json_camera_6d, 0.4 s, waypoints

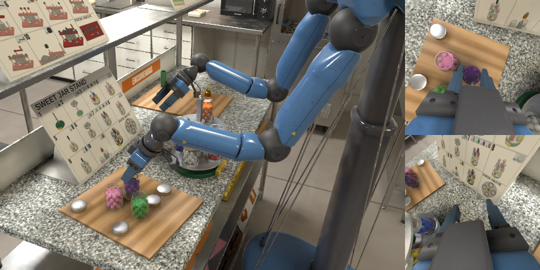R -166 -122 1446, -70 71 -1, -48 -46 75, 62. L -221 120 1142, -52 63 57, 36 -45 82, 40. Base. Camera 1623, 4 -87 -50
{"right": {"position": [-0.166, -0.122, 1.446], "rotation": [-0.530, -0.533, -0.659, -0.477, -0.455, 0.752], "gripper": 0.062}, "left": {"position": [-0.221, 0.120, 1.142], "rotation": [-0.773, -0.635, -0.005, 0.361, -0.446, 0.819], "gripper": 0.040}, "base": [0.000, 0.000, 0.000]}

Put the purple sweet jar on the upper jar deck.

{"right": {"position": [-0.166, -0.122, 1.446], "rotation": [-0.530, -0.533, -0.659, -0.477, -0.455, 0.752], "gripper": 0.062}, "left": {"position": [-0.222, 0.115, 1.140], "rotation": [-0.773, -0.635, -0.005, 0.361, -0.446, 0.819], "gripper": 0.029}, "base": [0.000, 0.000, 0.000]}
